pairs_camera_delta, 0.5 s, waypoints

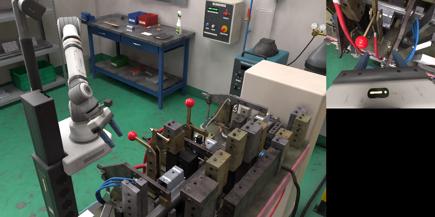R -189 122 1157, 55 79 27, -27 48 -84, 68. Base. Camera 1933, 2 -86 -51

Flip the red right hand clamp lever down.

position x=+23 y=+21 z=+56 rotation rx=-0.4 ry=+6.1 rz=+2.9 | base forward=+0 left=+0 turn_left=+0.0
